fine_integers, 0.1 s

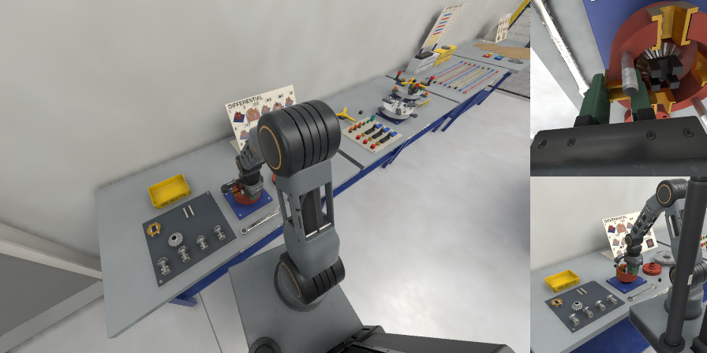R 411 27 948, 1 -1 -100, 98 20 0, 25. Base. Camera 10 137 1564, 58 -25 -77, -39 -92 0
41100,2683,94782,19785,24270,-33,2478,0,0,0

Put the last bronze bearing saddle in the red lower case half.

41055,2599,94274,19771,24263,-49,0,-1,0,-5
